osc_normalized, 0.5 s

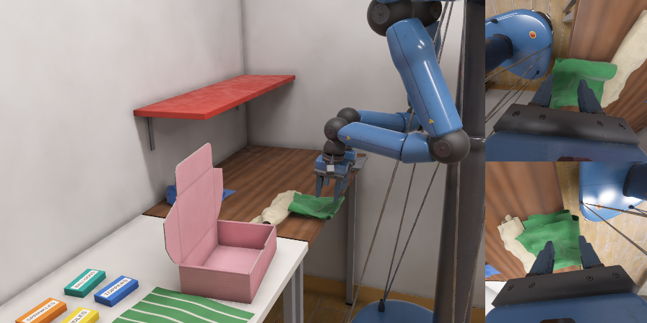R 272 64 80, 13 14 -98, -98 -10 -14, 47. L 259 172 81, 15 -7 -99, 98 10 14, 47. Base. Camera -228 1458 642, 50 -81 -31, -86 -51 -5

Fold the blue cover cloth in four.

[0.040, 0.007, 0.086, 0.000, 0.000, 0.000, 0.00, 0.038, 0.004, 0.091, 0.000, 0.000, 0.000, 0.00, 0.000, 0.000, 0.000]
